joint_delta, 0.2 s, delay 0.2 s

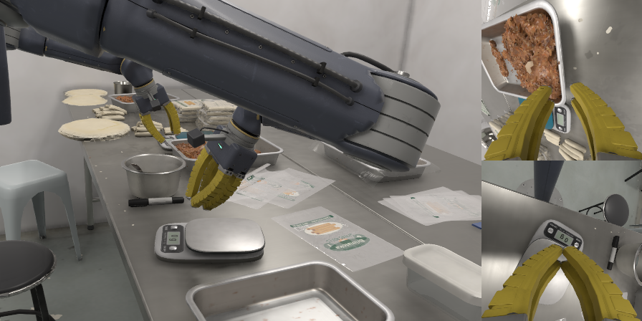R joints 62 44 -85 113 -112 84 -125, 423 -130 863, -30 37 -88, 32 90 28, 0. L joints 67 46 -84 78 -126 61 -93, 735 337 842, 39 -16 -91, -84 35 -42, 31. Camera -180 -767 1243, 71 63 -31, 67 -74 5

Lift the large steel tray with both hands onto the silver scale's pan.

R500500500500499500501500 L490485501475504487494499
